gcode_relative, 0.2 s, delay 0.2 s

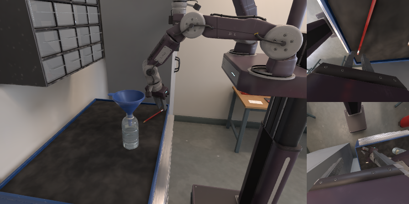R 404 -52 1302, 0 0 -100, 0 100 0, 110. L 462 -12 988, -19 -38 -91, 88 -47 1, 26. Camera 372 878 1435, 14 -90 -42, -99 -16 1

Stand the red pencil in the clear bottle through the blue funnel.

T2 G91 G1 X-2.3 Y-3.4 Z-3.3
